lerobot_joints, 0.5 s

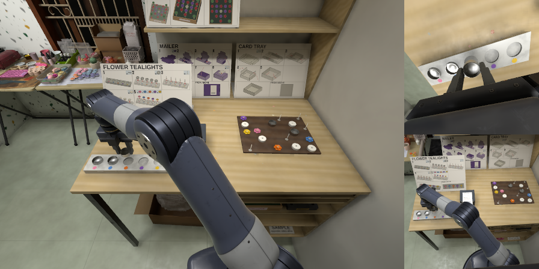R joints -42 53 48 0 79 48, 507 396 84, 0 0 -100, -11 -99 0, 38. Torso joints 424. Base. Head -6 45. Camera 22 146 632, 70 -7 -71, -10 -99 0
{"j1.pos": -41.5, "j2.pos": 52.7, "j3.pos": 48.5, "j4.pos": -0.1, "j5.pos": 78.8, "j6.pos": 48.1, "grip.pos": 35, "t1.pos": 423.8, "forward.pos": 0.0, "left.pos": 0.0, "turn_left.pos": 0.0, "pan.pos": -6.0, "tilt.pos": 45.1}

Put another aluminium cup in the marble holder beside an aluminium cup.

{"j1.pos": -41.7, "j2.pos": 54.0, "j3.pos": 50.4, "j4.pos": 0.0, "j5.pos": 75.4, "j6.pos": 48.2, "grip.pos": 33, "t1.pos": 423.9, "forward.pos": 0.1, "left.pos": -0.1, "turn_left.pos": 0.0, "pan.pos": -6.0, "tilt.pos": 45.1}
